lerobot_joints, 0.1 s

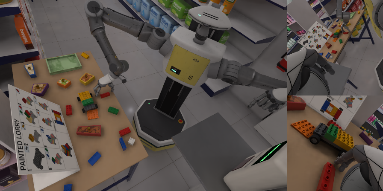R joints 84 89 -113 140 -145 74 -56, 398 -394 15, 0 -1 -100, 78 -63 0, 89, tips 10 1 134, 26 112 135, 6 101 135, -11 43 71. L joints -35 86 88 131 145 -94 -16, 270 397 378, 0 1 -100, -42 91 1, 55, tips 11 -2 134, 16 -100 136, 7 -47 80, -11 -44 71. Torso joints 614. Base. Camera 923 55 867, -60 -20 -77, -49 86 16
{"right_j1.pos": 83.9, "right_j2.pos": 89.2, "right_j3.pos": -113.2, "right_j4.pos": 140.2, "right_j5.pos": -144.6, "right_j6.pos": 74.4, "right_j7.pos": -55.9, "right_grip.pos": 86, "right_thumb_x.pos": 10.5, "right_thumb_y.pos": 1.0, "right_thumb_z.pos": 134.0, "right_index_x.pos": 25.5, "right_index_y.pos": 112.2, "right_index_z.pos": 134.9, "right_middle_x.pos": 6.3, "right_middle_y.pos": 100.8, "right_middle_z.pos": 135.0, "right_ring_x.pos": -10.9, "right_ring_y.pos": 43.3, "right_ring_z.pos": 71.0, "left_j1.pos": -34.9, "left_j2.pos": 86.4, "left_j3.pos": 88.5, "left_j4.pos": 130.7, "left_j5.pos": 145.2, "left_j6.pos": -93.7, "left_j7.pos": -15.9, "left_grip.pos": 53, "left_thumb_x.pos": 10.6, "left_thumb_y.pos": -2.0, "left_thumb_z.pos": 133.8, "left_index_x.pos": 16.2, "left_index_y.pos": -99.7, "left_index_z.pos": 135.5, "left_middle_x.pos": 6.6, "left_middle_y.pos": -46.7, "left_middle_z.pos": 80.2, "left_ring_x.pos": -11.1, "left_ring_y.pos": -43.8, "left_ring_z.pos": 71.3, "t1.pos": 614.2, "forward.pos": 0.0, "left.pos": 0.0, "turn_left.pos": 0.0}

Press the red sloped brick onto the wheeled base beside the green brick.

{"right_j1.pos": 83.9, "right_j2.pos": 89.3, "right_j3.pos": -113.2, "right_j4.pos": 139.8, "right_j5.pos": -144.6, "right_j6.pos": 74.0, "right_j7.pos": -56.3, "right_grip.pos": 85, "right_thumb_x.pos": 10.3, "right_thumb_y.pos": 1.3, "right_thumb_z.pos": 134.0, "right_index_x.pos": 25.5, "right_index_y.pos": 110.2, "right_index_z.pos": 135.9, "right_middle_x.pos": 6.3, "right_middle_y.pos": 101.0, "right_middle_z.pos": 135.1, "right_ring_x.pos": -10.9, "right_ring_y.pos": 43.2, "right_ring_z.pos": 70.7, "left_j1.pos": -34.9, "left_j2.pos": 86.4, "left_j3.pos": 88.5, "left_j4.pos": 130.7, "left_j5.pos": 145.1, "left_j6.pos": -93.7, "left_j7.pos": -15.9, "left_grip.pos": 53, "left_thumb_x.pos": 10.2, "left_thumb_y.pos": -2.7, "left_thumb_z.pos": 133.8, "left_index_x.pos": 16.2, "left_index_y.pos": -99.7, "left_index_z.pos": 135.6, "left_middle_x.pos": 6.6, "left_middle_y.pos": -46.7, "left_middle_z.pos": 80.3, "left_ring_x.pos": -11.1, "left_ring_y.pos": -44.1, "left_ring_z.pos": 70.5, "t1.pos": 614.2, "forward.pos": -0.1, "left.pos": 0.1, "turn_left.pos": 0.0}
